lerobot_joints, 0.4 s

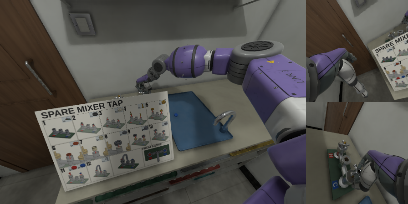R joints 123 44 -111 81 94 -39 7, 632 -186 123, 0 0 -100, 86 51 0, 10, tips 16 29 107, 18 63 108, 6 45 63, -10 43 56. L joints 101 79 -39 131 84 -96 47, 401 291 320, 0 0 -100, -100 0 0, 96, tips 15 12 123, 21 -106 124, 4 -106 125, -13 -107 122. Torso joints 443. Base. Head -24 41. Camera 158 -35 486, 69 -31 -66, -41 -91 0
{"right_j1.pos": 122.9, "right_j2.pos": 43.9, "right_j3.pos": -110.8, "right_j4.pos": 81.1, "right_j5.pos": 94.3, "right_j6.pos": -39.4, "right_j7.pos": 6.8, "right_grip.pos": 10, "right_thumb_x.pos": 16.4, "right_thumb_y.pos": 29.2, "right_thumb_z.pos": 106.6, "right_index_x.pos": 17.6, "right_index_y.pos": 63.3, "right_index_z.pos": 108.3, "right_middle_x.pos": 6.4, "right_middle_y.pos": 44.8, "right_middle_z.pos": 62.5, "right_ring_x.pos": -10.1, "right_ring_y.pos": 43.3, "right_ring_z.pos": 55.7, "left_j1.pos": 100.9, "left_j2.pos": 79.4, "left_j3.pos": -38.9, "left_j4.pos": 130.6, "left_j5.pos": 84.4, "left_j6.pos": -95.8, "left_j7.pos": 47.1, "left_grip.pos": 100, "left_thumb_x.pos": 15.1, "left_thumb_y.pos": 12.0, "left_thumb_z.pos": 123.1, "left_index_x.pos": 21.1, "left_index_y.pos": -105.7, "left_index_z.pos": 124.2, "left_middle_x.pos": 4.0, "left_middle_y.pos": -106.2, "left_middle_z.pos": 125.3, "left_ring_x.pos": -12.5, "left_ring_y.pos": -106.9, "left_ring_z.pos": 121.5, "t1.pos": 443.2, "forward.pos": 0.0, "left.pos": 0.0, "turn_left.pos": 0.0, "pan.pos": -24.1, "tilt.pos": 41.0}

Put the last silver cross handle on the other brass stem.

{"right_j1.pos": 120.5, "right_j2.pos": 43.6, "right_j3.pos": -111.1, "right_j4.pos": 80.5, "right_j5.pos": 92.8, "right_j6.pos": -37.2, "right_j7.pos": 7.2, "right_grip.pos": 0, "right_thumb_x.pos": 15.8, "right_thumb_y.pos": 32.0, "right_thumb_z.pos": 104.7, "right_index_x.pos": 18.7, "right_index_y.pos": 57.0, "right_index_z.pos": 105.8, "right_middle_x.pos": 6.5, "right_middle_y.pos": 44.8, "right_middle_z.pos": 62.5, "right_ring_x.pos": -10.1, "right_ring_y.pos": 43.4, "right_ring_z.pos": 55.7, "left_j1.pos": 100.9, "left_j2.pos": 79.5, "left_j3.pos": -38.9, "left_j4.pos": 130.6, "left_j5.pos": 84.4, "left_j6.pos": -95.7, "left_j7.pos": 47.1, "left_grip.pos": 100, "left_thumb_x.pos": 15.1, "left_thumb_y.pos": 12.0, "left_thumb_z.pos": 123.1, "left_index_x.pos": 21.1, "left_index_y.pos": -105.7, "left_index_z.pos": 124.2, "left_middle_x.pos": 4.0, "left_middle_y.pos": -106.2, "left_middle_z.pos": 125.3, "left_ring_x.pos": -12.5, "left_ring_y.pos": -106.9, "left_ring_z.pos": 121.5, "t1.pos": 443.3, "forward.pos": 0.0, "left.pos": 0.0, "turn_left.pos": 0.0, "pan.pos": -24.2, "tilt.pos": 41.0}
